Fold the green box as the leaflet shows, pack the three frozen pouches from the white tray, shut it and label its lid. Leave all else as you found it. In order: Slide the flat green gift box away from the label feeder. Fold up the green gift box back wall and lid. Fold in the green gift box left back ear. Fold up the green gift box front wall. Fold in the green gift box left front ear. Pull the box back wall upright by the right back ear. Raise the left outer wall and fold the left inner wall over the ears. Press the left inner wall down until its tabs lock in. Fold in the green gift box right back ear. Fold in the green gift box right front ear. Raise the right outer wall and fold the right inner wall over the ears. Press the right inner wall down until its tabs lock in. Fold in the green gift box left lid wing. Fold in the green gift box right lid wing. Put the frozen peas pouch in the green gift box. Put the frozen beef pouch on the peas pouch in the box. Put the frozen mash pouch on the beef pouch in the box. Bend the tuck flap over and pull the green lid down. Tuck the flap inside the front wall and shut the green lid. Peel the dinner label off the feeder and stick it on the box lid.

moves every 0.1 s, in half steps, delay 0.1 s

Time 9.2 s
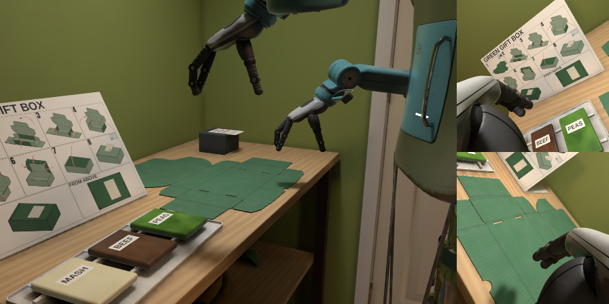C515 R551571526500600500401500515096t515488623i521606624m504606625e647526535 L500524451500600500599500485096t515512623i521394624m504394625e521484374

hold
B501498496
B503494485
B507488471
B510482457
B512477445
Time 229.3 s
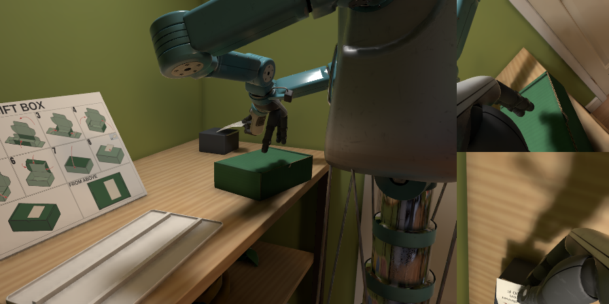C515 R520570623452512587512599493000t515543625i517554626m506544566e600517567 L531566516497600503450501414096t515512623i521398625m504394625e480504436

R530470428496506496500 L416498520487522485500
R519486409496508494500 L416498522487524485500
R516498399496510494500 L420498520489524483500
R514500399496510494500 L422500518489524483500
R512498401496510494500 L424502520487524485500
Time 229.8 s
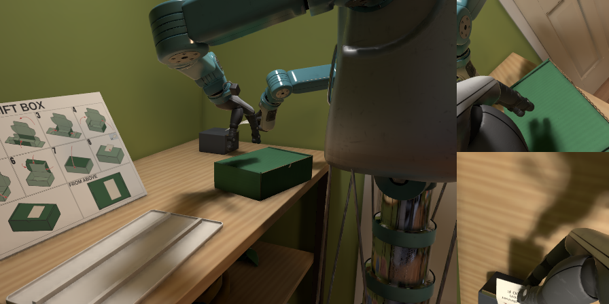C515 R527565602457517589516598489000t515543625i517554626m506544566e609518569 L511566520510599491433501425096t515512623i521398625m504394625e479499440

R511498403496510494500 L430504519487522487500
R514500401496510494500 L455500513493514491500
R514500399494510494500 L482500505498506496500
R512498397494510494500
R512498397496510494500
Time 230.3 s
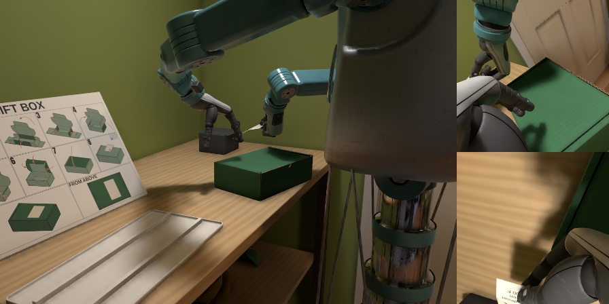C515 R531565576466523591520597483000t515543625i517554626m506544566e604524563 L499566523518597483424503435096t515512623i521398625m504394625e485502452

R514500399496510494500
R514500399494510494500e463520457
R510500400494508494500e441482481
R509498406496508494500e415438506
R513498413496510494500e408422503
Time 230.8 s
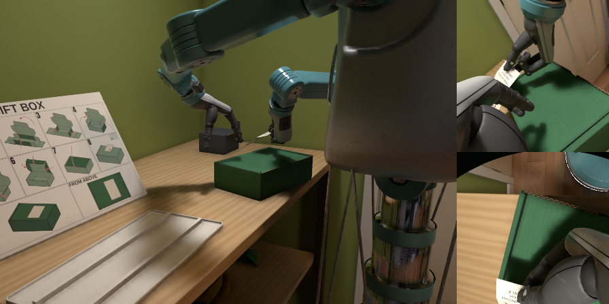C515 R535565547475528592524594478000t515543625i517554626m506544566e588524554 L499566523517597483424502435096t515512623i521398625m504394625e485502452

R515500411494512494500e413436481
R511500431494508494500e438460475
R507500466e471482486
hold
hold
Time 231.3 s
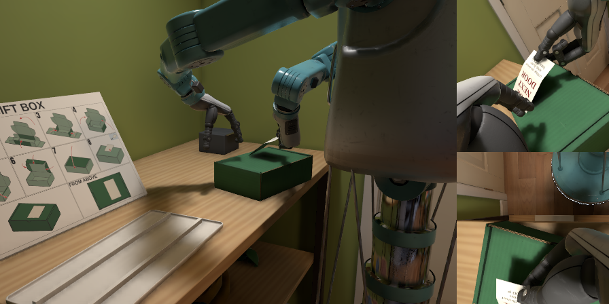C515 R538565533480531593527593475000t515543625i517554626m506544566e576515551 L499566523517597483424502435096t515512623i521398625m504394625e485502452

R500500502500502500500
hold
hold
R500502500 L504500502
R502512498498498498500e496494500 L521506516
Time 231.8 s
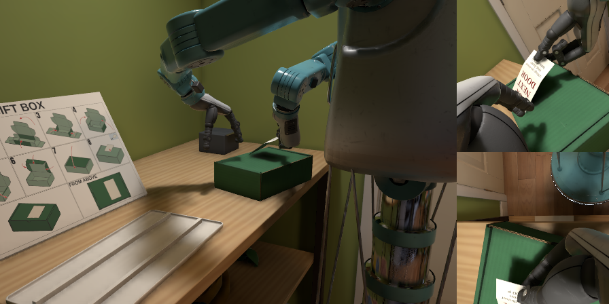C515 R538565533481531593527593474000t515543625i517554626m506544566e576515551 L499566523517597483424502435096t515512623i521398625m504394625e485502452

R504524496496498496500e494490502 L540512531
R504528498494500496500t502505498e498496502 L549516540
R506528500494500496500 L549516542
R504518500 L547518540
L543522535
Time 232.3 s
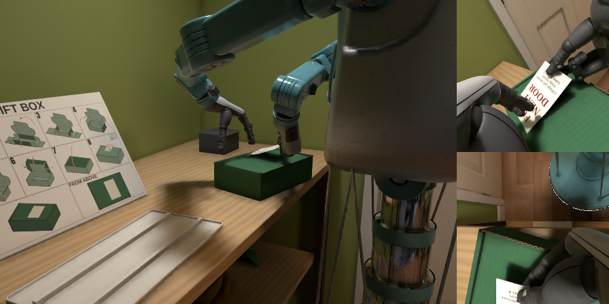C515 R539571533482535592530591471000t515542624i517554626m506544566e575515551 L511570533518597483424502435096t515512623i521398625m504394625e493505461

L530530524
L513536511
L504536502
L500528500
L500516500
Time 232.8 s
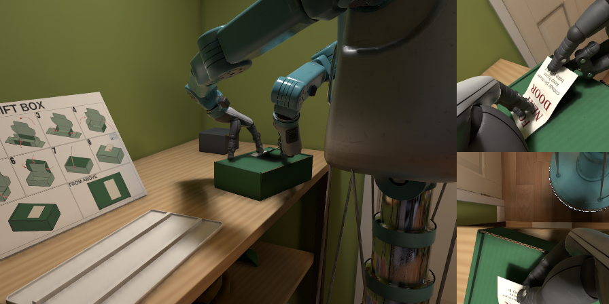C515 R539571533481535592530591471000t515542624i517554626m506544566e575515551 L515577536518597483424503435096t515512623i521398625m504393625e499508466

Lm499500501
hold
hold
Rt500504499i500495499 Lm497500501
R500500498t500501500i500498500 Lm497501501
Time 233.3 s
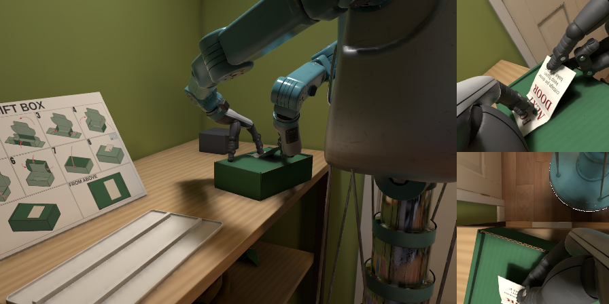C515 R539571533482535592530591471000t515542624i517554626m506544566e575515551 L515578537519597485424504435096t515512623i521398625m506393625e500509466

Rt500499500i500501500
Lm497501501
Rt500498500i500502500
Rt500497500i500503500 Lm496501501
Rt500493500i499506499m500500501
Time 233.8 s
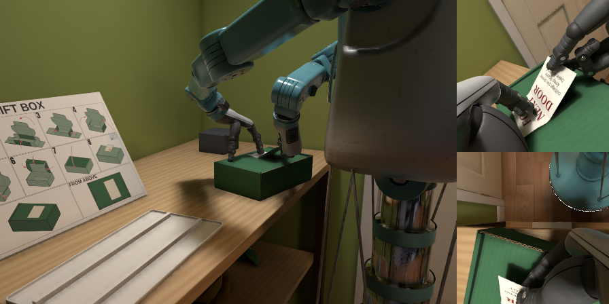C515 R539571533482535592530591471000t515540625i516556626m506544566e575515550 L515578537519597485424504435096t515513623i521398625m505394625e500509466

Rt500492500i499508499m500500504 L498510498
Ri499507499m500500505
Ri499505499m500500505 Lm496500501
Rm500499503
Rm500500502
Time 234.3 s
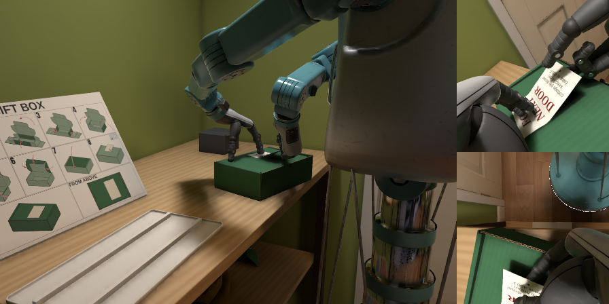C515 R539571533482535592530591471008t515532625i515566625m507543572e575515551 L515578536519597485424505435096t515513623i521398625m505394625e500509466

Ri499499500m500500502
hold
Ri500498501
Ri500497500
Ri500497500
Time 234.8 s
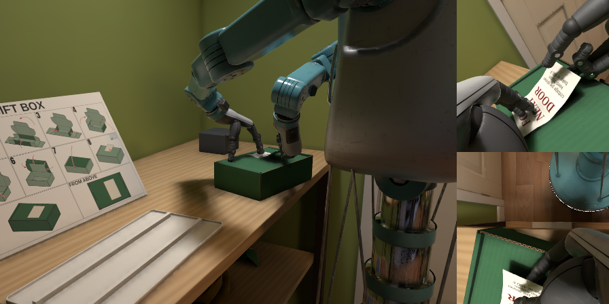C515 R539571532481535592530591471008t515532625i515565625m507543574e575515550 L515578536519597485424505435096t515512623i521398625m504393625e500509466

hold
Ri500498500
hold
R502500500
R508496495e496492502
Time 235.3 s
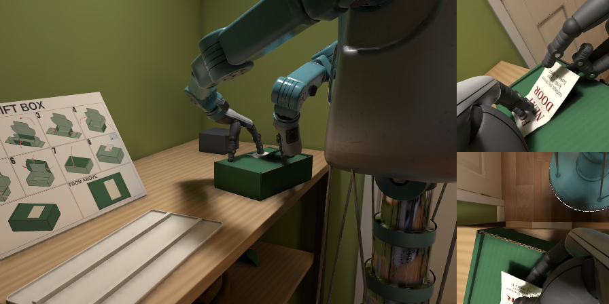C515 R539571532481535592530591471006t515532625i515563625m507543574e575515550 L515578536519597485424505435096t515512623i521398625m504393625e500509466

R513494489e492488501
R515492485e492488499
R515492483e492490499
R515492483i500496499e490488497 Lm496503501
R515492485e490488499 Lm498505501
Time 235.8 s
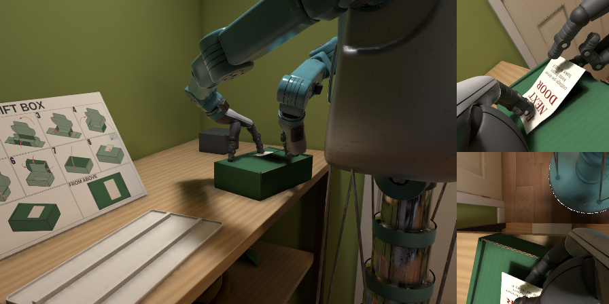C515 R542570530481535592530591471007t515532625i515564626m507543574e574512551 L515578537519597485424505435096t515513623i521398625m503391625e500509466

R517492487i500497499e492488499
R523488494e495486508 Lm499506501
R534484501e499476516 Lt500499500
R547482514e502464528 L503508490m500506501
R554478524i500501500e507456537 L516508479m500507502e476498476
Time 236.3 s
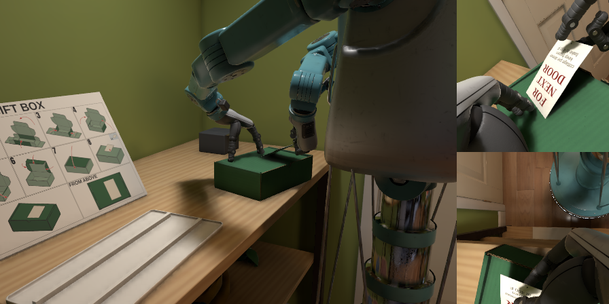C515 R549566528481535592530591471005t515532625i515561625m507543574e572508552 L515578537519597485424505435096t515513623i521398625m502391625e500509466

R559476539e524462548 L527508468496500504500
R564474555e536454557 L531508462m502507502
R567474567i499501501e534430559 L533510460
R569472571e538424557 L535510463m503506501
R567472569e556438558 L533510460
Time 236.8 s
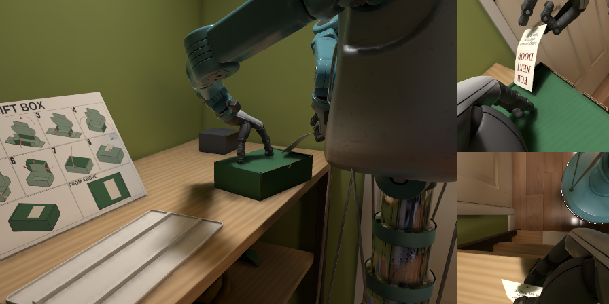C515 R566560542481535592530591471006t515532625i515563626m507543574e578495565 L522578530518597485425504434096t515512623i521398625m502395625e493509458

R569472569i500501500 L533508462m503504501
R554478554 L526508470
R526490526 L515508481m502502501
R504498506500500498500i500500499 L501492486
R498500500 L489466483m501501501
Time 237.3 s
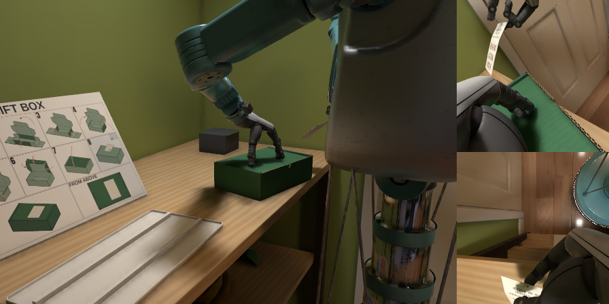C515 R578555554481536592530591471007t515532625i515563626m507543574e592483577 L528578524518597485425503434096t515512623i521398625m505396626e489509452

L477440480m500498500
L472434472m499497499
L459440461m499497499e463460457
L442452449e464464445
L432462441e469472435
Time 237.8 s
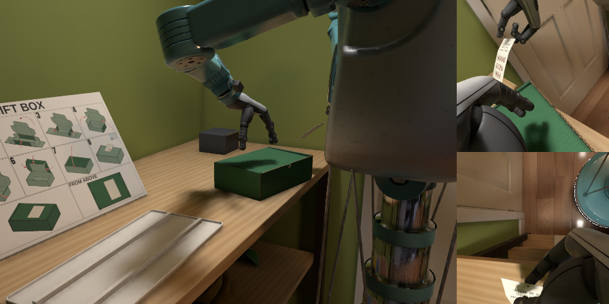C515 R578555554481536592530591471006t515532625i515563625m507543574e592484577 L520564516517597484424502435096t515512623i521397625m504395625e481501444

Ri499501501 L430464439e475480434
L428464438e479478436
L428464438e481474436
Ri500499500 L446472452
L474486476
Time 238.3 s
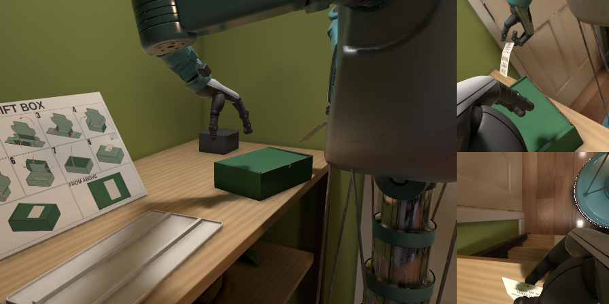C515 R578555554481536592531591471007t515532625i515564626m507543574e592484577 L502554500517597484424502435096t515512623i521397625m504394625e475494426

hold
L500502502
hold
hold
hold
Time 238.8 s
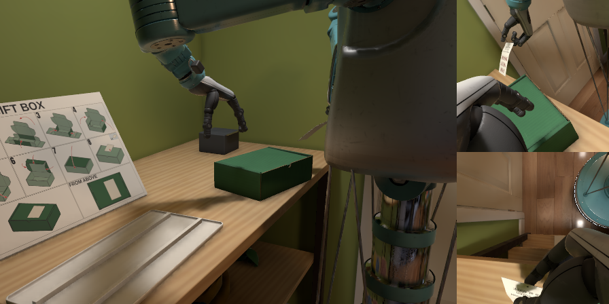C515 R578555554481536592530591471007t515532625i515563626m507543574e592484577 L500554498517597483424502435096t515512623i521397625m504394625e474493424

Ri500499499
hold
hold
hold
hold
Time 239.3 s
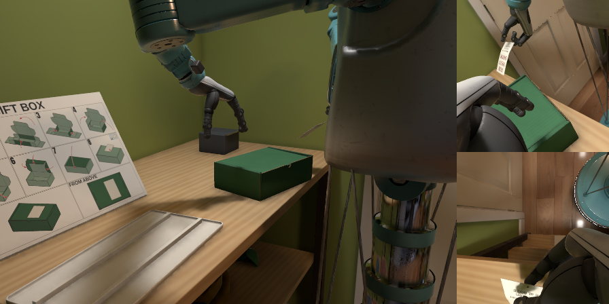C515 R578555554481536592530591471006t515532625i515562625m507543574e592484577 L500554498517597483424502435096t515512623i521397625m504394625e474493424

hold
Ri499501501
hold
hold
hold
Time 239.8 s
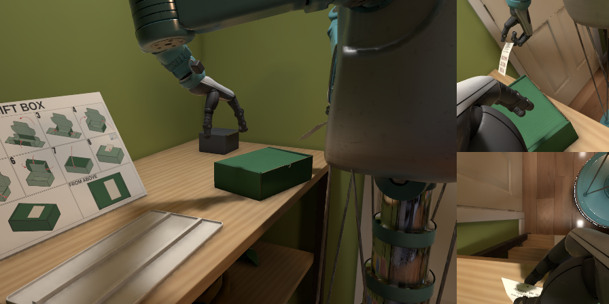C515 R578555554481536592530591471007t515532625i515563626m507543574e592484577 L500554498517597483424502435096t515512623i521397625m504394625e474493424

hold
hold
hold
Ri500500499
hold
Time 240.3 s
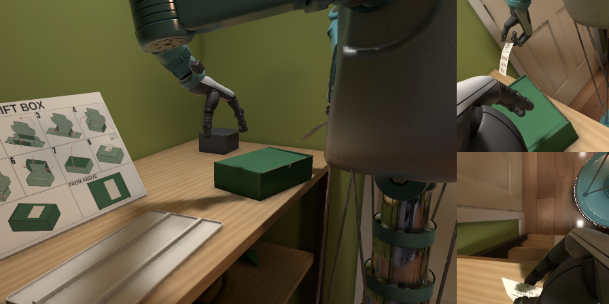C515 R578555554481536592530591471007t515532625i515563626m507543574e592484577 L500554498517597483424502435096t515512623i521397625m504394625e474493424

hold
hold
hold
hold
hold
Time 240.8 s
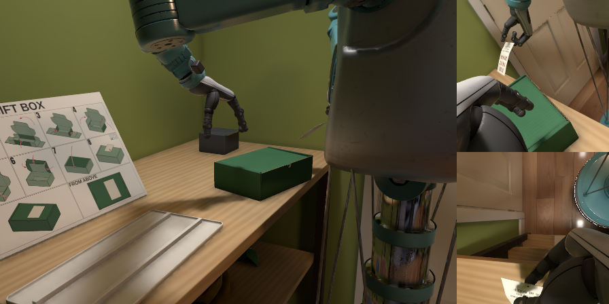C515 R578555554481536592530591471006t515532625i515563625m507543574e592484577 L500554498517597483424502435096t515512623i521396625m504394625e474493424

hold
hold
Ri500500501
hold
hold
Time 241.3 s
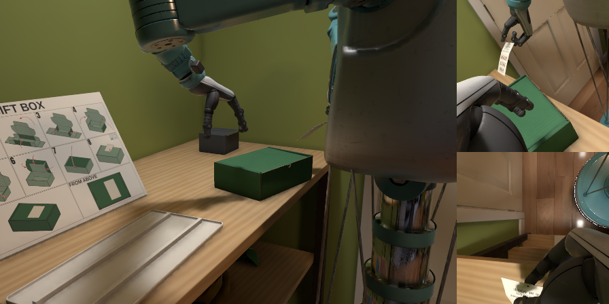C515 R578555554481536592530591471007t515532625i515563626m507543574e592484577 L500554498517597483424502435096t515512623i521396625m504394625e474493424

hold
hold
hold
hold
hold
